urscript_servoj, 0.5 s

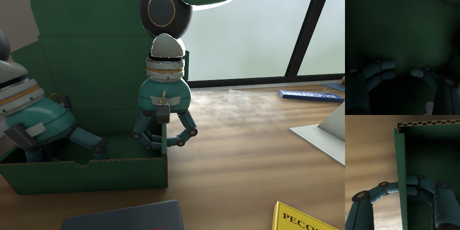R joints 106 34 -108 92 100 -55 -11, 451 -27 27, 0 4 -100, 7 100 3, 5, tips 0 -12 126, 12 11 129, -12 11 129. L joints 79 60 -84 108 -92 53 -33, 419 122 10, -2 -32 -95, -8 -94 32, 26, tips 0 22 129, 12 -21 131, -12 -21 131. Torso joints 469. Base. Head -7 29. Camera 197 -12 246, 86 -11 -49, -13 -99 0
servoj([1.8553, 0.5863, -1.8786, 1.6029, 1.7401, -0.9677, -0.1841]) # right
rq_move(244) # right
set_thumb([0.000, -0.012, 0.126]) # right
set_index([0.012, 0.011, 0.129]) # right
set_middle([-0.012, 0.011, 0.129]) # right
servoj([1.3716, 1.0528, -1.4736, 1.8849, -1.5983, 0.9322, -0.5744]) # left
rq_move(202) # left
set_thumb([0.000, 0.022, 0.129]) # left
set_index([0.012, -0.021, 0.131]) # left
set_middle([-0.012, -0.021, 0.131]) # left
set_torso([0.469])
set_base([0.000, 0.000, 0.0000])
set_head([-0.1255, 0.5131])

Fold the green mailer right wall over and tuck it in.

servoj([1.8703, 0.6014, -1.8923, 1.6467, 1.6823, -0.9312, -0.1229]) # right
rq_move(255) # right
set_thumb([0.000, -0.002, 0.121]) # right
set_index([0.012, -0.001, 0.125]) # right
set_middle([-0.012, 0.000, 0.125]) # right
servoj([1.3566, 1.0617, -1.4700, 1.8806, -1.5828, 0.9178, -0.5980]) # left
rq_move(195) # left
set_thumb([0.000, 0.020, 0.130]) # left
set_index([0.012, -0.022, 0.132]) # left
set_middle([-0.012, -0.022, 0.132]) # left
set_base([0.000, 0.000, 0.0002])
